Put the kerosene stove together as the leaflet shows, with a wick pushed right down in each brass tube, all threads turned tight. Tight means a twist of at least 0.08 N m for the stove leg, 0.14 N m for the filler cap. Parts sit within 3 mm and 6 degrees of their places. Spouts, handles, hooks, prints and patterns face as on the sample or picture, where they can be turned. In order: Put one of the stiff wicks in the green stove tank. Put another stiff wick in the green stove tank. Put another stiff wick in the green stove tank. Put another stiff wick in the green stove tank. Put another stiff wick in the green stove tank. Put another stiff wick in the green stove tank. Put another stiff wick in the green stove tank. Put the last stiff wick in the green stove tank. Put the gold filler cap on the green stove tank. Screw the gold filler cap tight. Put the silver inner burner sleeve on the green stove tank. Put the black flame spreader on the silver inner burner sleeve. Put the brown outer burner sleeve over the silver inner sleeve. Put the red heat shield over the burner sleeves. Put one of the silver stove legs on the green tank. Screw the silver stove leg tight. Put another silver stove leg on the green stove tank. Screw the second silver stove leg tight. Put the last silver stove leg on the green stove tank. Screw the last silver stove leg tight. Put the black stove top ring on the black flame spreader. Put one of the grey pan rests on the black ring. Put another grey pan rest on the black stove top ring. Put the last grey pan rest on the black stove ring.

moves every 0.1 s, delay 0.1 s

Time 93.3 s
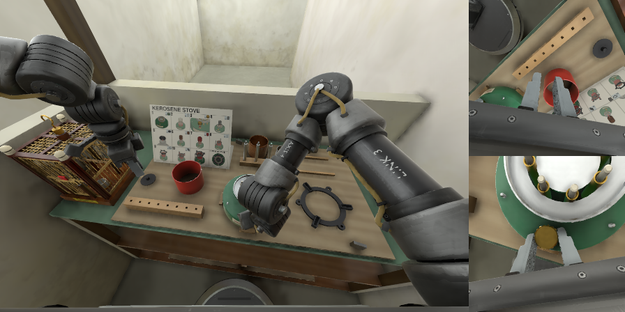C545 R515646311491591541597500523033e542543324 L428599324500600500450501586019e379512291 E500545

R499500499500553500500
R500500499500556500500
R500500499500558500500
R499500499500553500500
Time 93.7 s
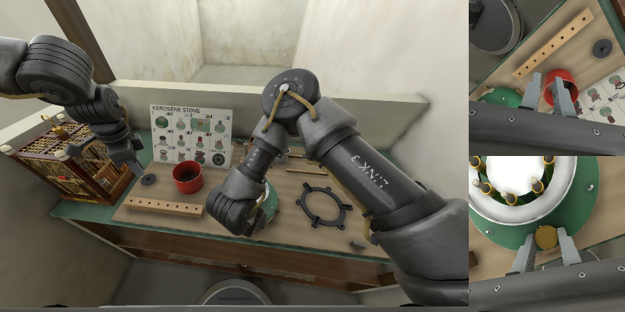C545 R515646311520591537588499453033e528541318 L428599324500600500450501586019e379512291 E500545

R499500499501543500500
R499500499501530500510
R499500499501517501508
R499500499500501501500
